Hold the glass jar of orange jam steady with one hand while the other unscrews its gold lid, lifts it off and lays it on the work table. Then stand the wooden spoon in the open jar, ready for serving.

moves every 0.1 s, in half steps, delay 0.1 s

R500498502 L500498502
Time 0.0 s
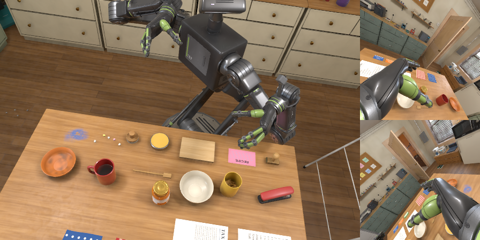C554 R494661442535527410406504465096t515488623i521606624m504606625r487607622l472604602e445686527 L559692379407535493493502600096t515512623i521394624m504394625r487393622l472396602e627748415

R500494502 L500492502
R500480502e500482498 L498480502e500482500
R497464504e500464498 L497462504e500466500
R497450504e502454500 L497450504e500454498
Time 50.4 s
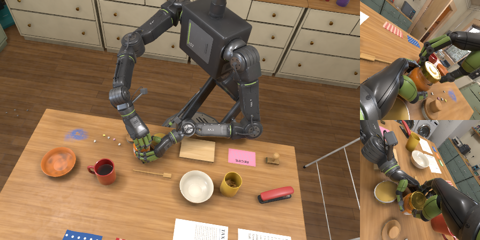C554 R474756407500600501565500424053t514515624i521583625m504583625r487576622l472587610e462705497 L474772407405524517517497599059t511489623i524417625m507413625r490410622l472398603e598760429

hold
R500478502500504500500
R496460503500508502500e485472510
R482462502500520502500
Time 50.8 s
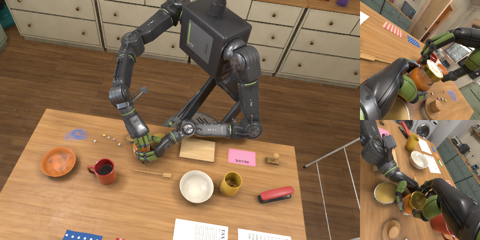C554 R474753407501600501564500423053t515515624i521583625m504583625r487576622l472587610e462705497 L473772407405524517517497598059t511489623i524416625m507413625r490410622l472398603e598760428

R472476498500534500500
R466486495500542500500
R465492493498546502500
R463496493498546502500
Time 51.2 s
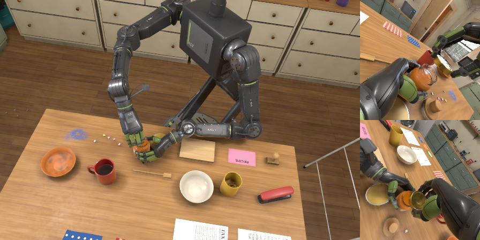C554 R469749406500600501546501411053t515515624i521583625m504583625r487576622l472587610e457700501 L473772407405525517517497598059t511489623i524416625m507413625r490410622l472398603e598760428

R462498495500546500500e490480511 L502510498
R460502495500546500500e493478505 Le501504506
R459506492498546500500
R458512494500546500500e502502498
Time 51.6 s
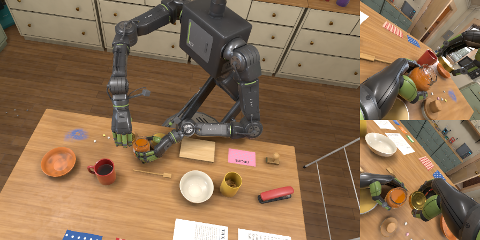C554 R459750404500600501508501400053t515515624i521583625m504583625r487576622l472587610e455696503 L473772407405524517517497598059t511489623i524416625m507413625r490410622l472398603e598759429

R459508492500546502500e505506495 Le499504508
R464526495500546502500e507520491
R472544498500546502500e512530489 Le502508502
R484562498498544502500e516538488
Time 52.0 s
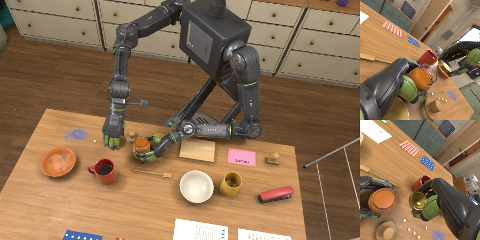C554 R452753403500600501477501403053t515515624i521583625m504583625r487576622l472587610e456698502 L473772407405524517517497598059t511489623i524416625m507413625r490410622l472398603e598760428

R496582499498540500500e522550485
R502584502500526500500e524554487
R502568502500512502500
R502554500
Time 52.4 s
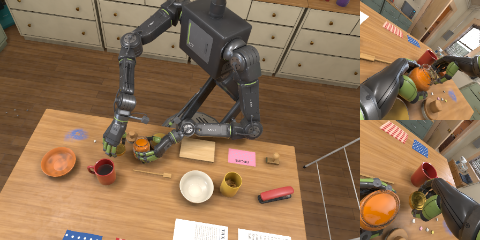C554 R450769403500600500451501413053t515515624i521583625m504583625r487576622l472587610e460708499 L473772407405525517517497598059t511489623i524416625m507413625r490410622l472398603e598759428

R500542502500502500500e517536496
R500530502
R500522502
R500514502
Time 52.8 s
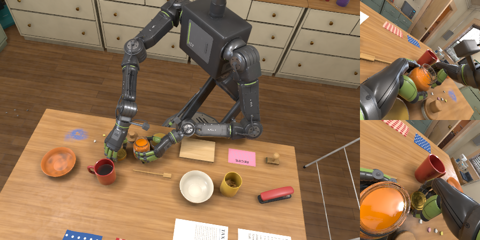C554 R450780403500600501449501414053t515515624i521583625m504583625r487576622l472587610e464715498 L473772407405525517517497598059t511489623i524416625m507413625r490410622l472398603e598759428

R500510502
hold
R502502502
hold
hold
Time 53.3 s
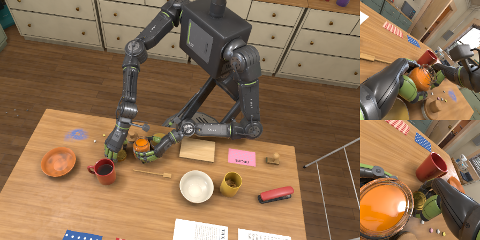C554 R450782403500600500449500414053t515515624i521583625m504583625r487576622l472587610e465716498 L473772407405525517517497598059t511489623i524416625m507413625r490410622l472398603e598759428

R502500500t501517497i499489499m501494499
Rt500499500i500499500m500499500l500501500
R500498502t500498500i500502500m500502500r500502500l500502499
R500498502t500497500i500504500m500504500r500505500l500504499
Rt500490500i500509500m500509500r500513500l500508497
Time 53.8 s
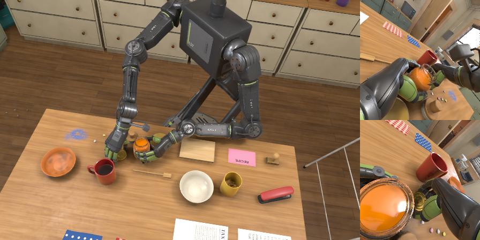C554 R450782403500600500449500414058t515512624i521585625m504584625r487577622l472588609e465716498 L473772407405525517517497598059t511489623i524416625m507413625r490410622l472398603e598759428

R500496502i500508500m500510500l500505498
R500476502t500495500i500503500m500509500l500501500
R500448502i500497500m500502500l500496502
R499422504t500502500i500496500m500495500
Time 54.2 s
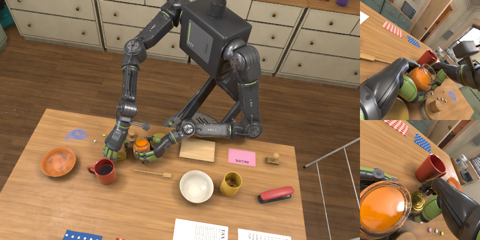C554 R450780403500600501449501414075t515503624i521592625m504594625r487589622l472594607e464715499 L473772407405524517517497598059t511489623i524416625m507413625r490410622l472398603e598759428

R497408510496502501500 L502506498
R494404531488508502500e443456549 L505490493496498497500
R488412557477512503500e427464579 L506474485498494498500
R483426578469518504500l500502499 L510466473498484500500t502442477i497531494r501508500
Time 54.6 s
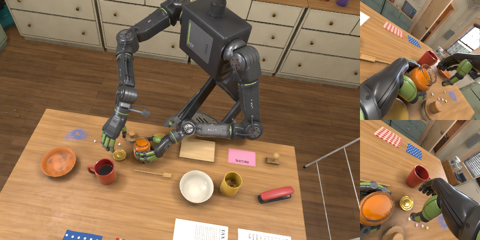C554 R449759407498600494446494416069t515505624i521589625m504589625r487589622l473589609e455707504 L474771406405526516516496599059t505488623i524417625m507412625r490408621l472398603e598759427

R479438594461520505500 L513466465498474500500t507444479i497529494r500509500
R476454604457522506500 L515474464500468500500t515446481
R473466607457524506500 L518482460502464500500t521447482i497526494m498521496r498512501
R471476607457524506500e479542622 L516488460502464500500t526447483l496499500e472522525
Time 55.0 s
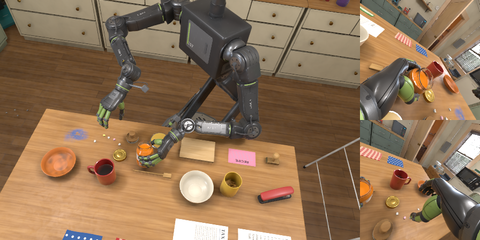C554 R443746426490593465435468432069t515505624i521589625m504589625r487589622l473587610e441707529 L477766397404526497495496600054t489485619i524420625m508411625r492403621l472398603e597760428

R470480605457524506500e492544618 L514490455502464500500t526447482r497512501l500501500e469518520
R473484597459522507500e503544609 L514492453502464500500t525446481m498521496e465518521
R474486585463520505500e511538594 L516496456502466500500t523445480i497528494m498521496e463516523
R478490572469518504500e514530577 L516498454500464500500t522444479r498510500l501513505e459514521
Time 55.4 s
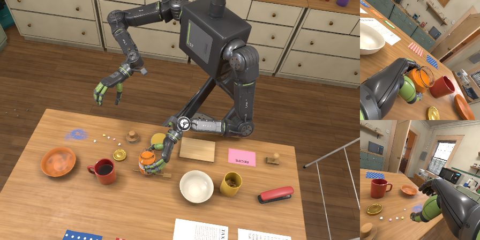C554 R437742444479580443428448454069t515505624i521589625m504589625r487589622l473587610e438716555 L480765387407526474472494596057t497487621i524418625m507411625r490404621l471399604e590764434

R484492558475514505500e514522558 L514496453500464500500l501518506e453510516
R491494533485508504500 L514496453500464500500e452508514
R498498512 L516496454500464500500t517442477i498531493m499521496r500510500l497507502e450506511
L516498454500464500500i498532493r501510500e449502507
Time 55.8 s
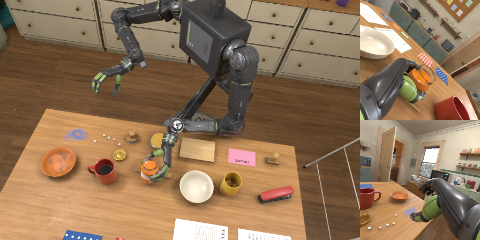C554 R433739456470567432426439473069t515505624i521589625m504589625r487589622l473587610e441721568 L484766374419526447444494583059t507489623i522417625m505413625r488408621l471411608e581767437

L514498453500464500500t513438472i498537490m499525495r500509500l502507501
L514498453500466500500
L514502453500466498500r500509500
L514504453500464498500
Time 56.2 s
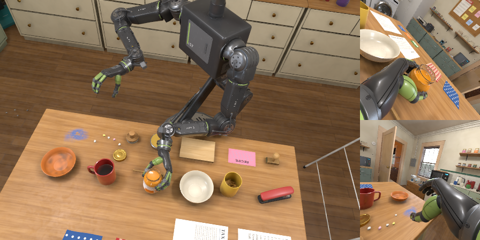C554 R432739456470567432426439473069t515505624i521589625m504589625r487589622l473587610e441721568 L488766363436526428424494565059t510489623i522417625m504414625r487411621l471414609e570766439

L514506457502466500500
L510512467502474500500
L507520481500484500500
L505520493500492500500
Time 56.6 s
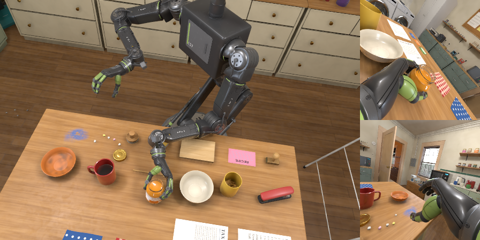C554 R432740456470567432426439473069t515505624i521589625m504589625r487589622l473587610e441721568 L490770353453527416412494547059t510490623i522417625m504414626r487411621l471414609e558764437

L504514499
L504514501
L504518501r501509500l501506501
hold
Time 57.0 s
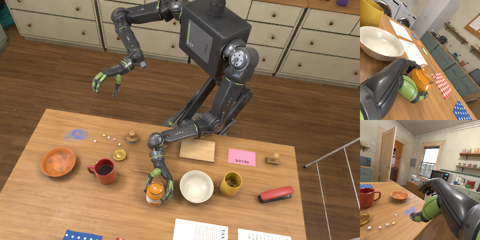C554 R433739456470567432426439473069t515505624i521589625m504589625r487589622l473587610e441721568 L491772353455526415411494545059t512490624i523417625m504414626r487411621l472414609e556763437

L502516502
hold
hold
hold
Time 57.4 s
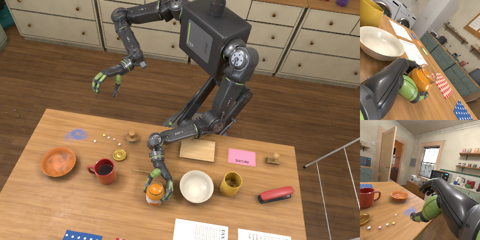C554 R433740456470567432426439473069t515505624i521589625m504589625r487589622l473587610e441721568 L491772352455526415411495545059t513490624i523417625m504415626r488412621l472415609e556763437

hold
hold
R504496497
hold
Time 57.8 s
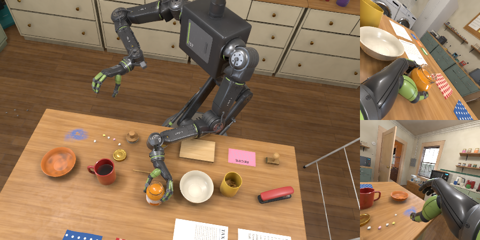C554 R433739456470567432426439473069t515505624i521589625m504589625r487589622l473587610e441721568 L491772352455526415411495545059t513490624i523417625m504415626r488412621l472415609e556763437

hold
hold
L504516503t504460491i498521497m500514498r500505500l500503501
Lt500496500i500502500m500501500r500501500l500501500
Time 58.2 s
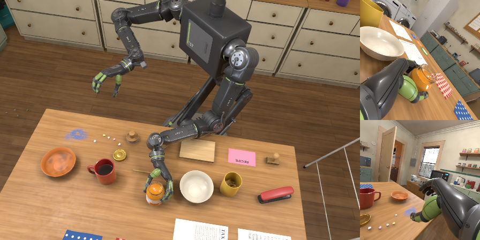C554 R433739456470567432426439473069t515505624i521589625m504589625r487589622l473587610e441721568 L491772352455526415411495545059t513490624i523417625m505415626r488412621l472415609e555763437

Lt500502500i500498500m500498500r500498500l500498500
Lt500503499i500496500m499496500r500496500l500496500
Lt500509499i499491500m499491500r500491500l500494500
Lt500519499i499481500m499480500r500486500l500489496
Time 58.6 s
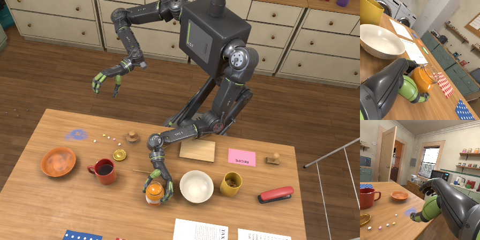C554 R433739456470567432426439473069t515505624i521589625m504589625r487589622l473587610e441721568 L491774352455527415411495545067t514494623i523414626m505411626r488408622l473411609e556763437

Lt501515500i498487500m500487500r500490500l500491496
Lt501505500i498495499m500497499l499493497
Lt501497501i499503500r500503500
L502496500t501496501i500499499
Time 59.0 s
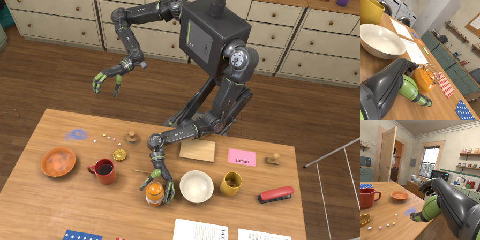C554 R433739456470567432426439473069t515505624i521589625m504589625r487589622l473587610e441721568 L491774353455527415411494545093t514509623i521403627m504399625r488397622l473402606e556763438

L502494500i500497498
R502498500 Li500496498
L505490507i500496498
L512476518498500498500i500496498
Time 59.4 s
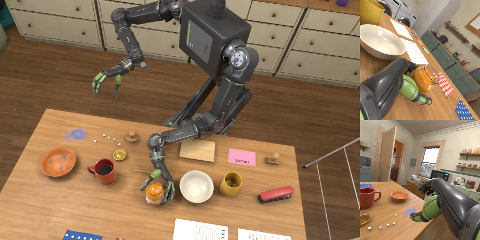C554 R433739456470567432426439473069t515505624i521589625m504589625r487589622l473587610e441721568 L491774353455527415411494545089t515506624i521405627m504400625r488400622l472400605e556763437

L518460531497500494500i500496498e520508505
L524444544497500494500e525510507
L528436548501504494500e529512512
L530434546505508493500i500495498e527510510
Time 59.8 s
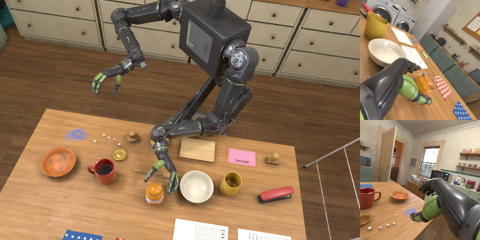C554 R433739456470567432426439473069t515505624i521589625m504589625r487589622l473587610e441721568 L494766359456527414411498545089t515506624i521405627m504400625r488400622l472400605e560765439

L529436538507508493500e522508505
L526444532509508495500e514504502
L517460522506506497500
L509480511
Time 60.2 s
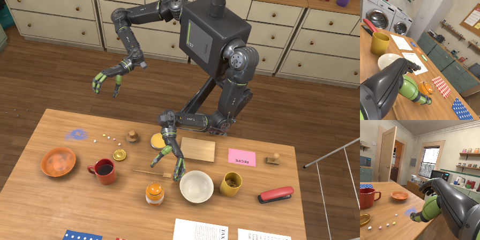C554 R433739456470567432426439473069t515505624i521589625m504589625r487589622l473587610e441721568 L501751368452535419414499551089t515506624i521405627m504400625r488400622l472400605e566767441

hold
hold
hold
hold
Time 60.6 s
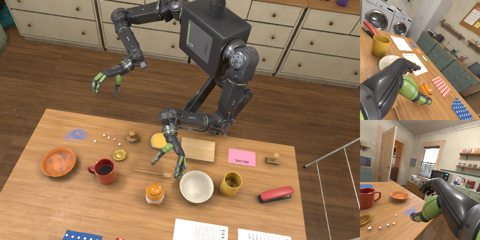C554 R433739456470567432426439473069t515505624i521589625m504589625r487589622l473587610e441721568 L501750369452535420414500551089t515506624i521405627m504400625r488400622l472400605e566767441

hold
L502500498
hold
hold
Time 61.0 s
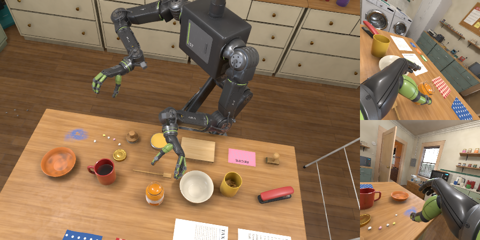C554 R433739456470567432426439473069t515505624i521589625m504589625r487589622l473587610e441721568 L501750369452535420414499551089t515506624i521405627m504400625r488400622l472400605e566767441

hold
Lm500501500
Lt500501500i499494498m500512500r499506500l500501500
Lt500503500i497492498m500540485r500530495l502518505
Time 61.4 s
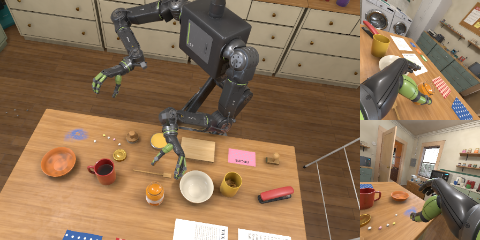C554 R433739456470567432426439473069t515505624i521589625m504589625r487589622l473587610e441721568 L501751369452535420414499551089t515506624i521405627m504400625r488400622l472400605e566767441

Lt500505499i495490497m501549466r501553474l506547497
Lt500505499m502539454r502550450l507558471
Lm502517465r502528455l504539453
Lm501505483r501507475l502514462
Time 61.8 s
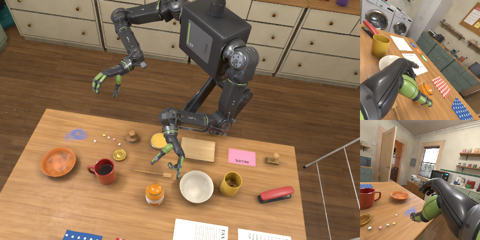C554 R433739456470567432426439473069t515505624i521589625m504589625r487589622l473587610e441721568 L501751369452535419414499551072t515512623i516395624m505454585r489459584l478458590e566767441

Lm500501494l499498482
Lr500500498l500499494
L499500504502504498500t500490501i500515501r500499496
L497506510505510493500t500488502i500516500r500499496l501500498
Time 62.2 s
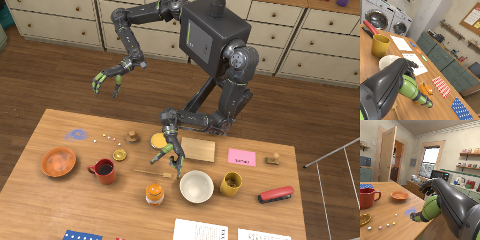C554 R433739456470567432426439473069t515505624i521589625m504589625r487589622l473587610e441721568 L501751369452535420414499551072t515512623i515395624m506456574r490460570l478461561e566767441

L498514518506516485500t500487501i500514496
L499524526509520479500t500490497i500514483
L498532530512522473500t500489490i500512484
L493534533514526472500t501488483i501510488
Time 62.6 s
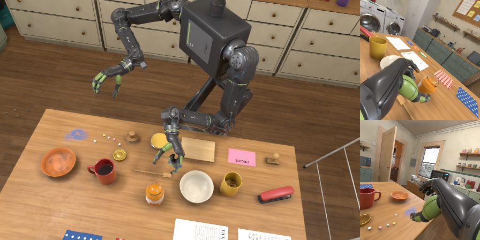C554 R433739456470567432426439473069t515505624i521589625m504589625r487589622l473587610e441721568 L500755374448547429422507562043t515495623i515420615m506456574r490460566l479461560e570768441

L488538533516528472500t501491486i502509497e519498492
L480538528516528472500t501489491i501505500
L475536519516526470500t501489496i501505500
L472532516516526470500t501490499i500505500
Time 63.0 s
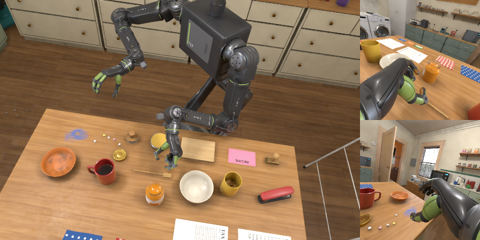C554 R433739456470567432426439473069t515505624i521589625m504589625r487589622l473587610e441721568 L497764380447563444436513576026t516484608i517429608m506456574r490460566l479461560e574768441

L470526514516528470500t500498499i500503499
L470520512516528470500t500492497i502512495m500500498r500500498l500500498
L469512508516526470500t500499500i500502500m501500500r500500499l500501500
L467506508514528470500t501498500m500500501e466480467
